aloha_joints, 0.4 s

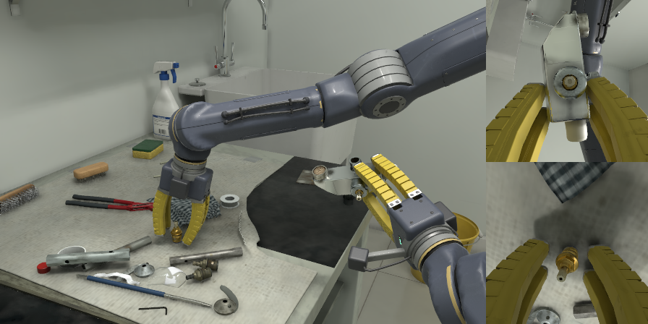R joints 57 -6 -51 31 58 -82 -47, 770 -6 20, 21 5 -98, -96 -20 -21, 38. L joints -1 33 -52 123 65 14 61, 395 -4 214, 64 -74 22, 19 42 89, 38. Camera 311 674 493, 39 -85 -36, -91 -42 1
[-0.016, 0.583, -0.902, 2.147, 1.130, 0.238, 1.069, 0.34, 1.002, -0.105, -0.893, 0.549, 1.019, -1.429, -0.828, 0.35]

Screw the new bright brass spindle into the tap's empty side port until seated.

[-0.014, 0.583, -0.904, 2.147, 1.125, 0.241, 1.068, 0.25, 1.002, -0.106, -0.893, 0.549, 1.019, -1.428, -0.829, 0.01]
